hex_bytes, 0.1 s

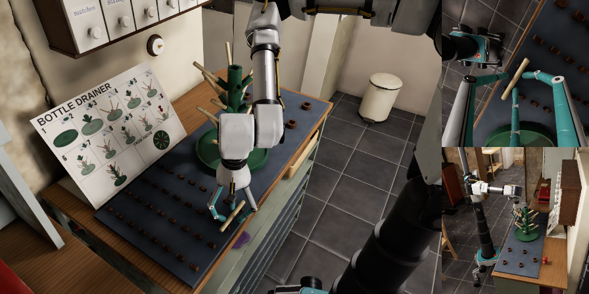R 30 691 500, 0 100 0, -82 0 57, 37, tips 0 -25 200, 22 12 199, -22 13 199. Camera 723, 0 66 75, 100 0 0

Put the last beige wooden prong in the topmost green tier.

800800800800800800DD280082D8007DA7E780082C7E7800
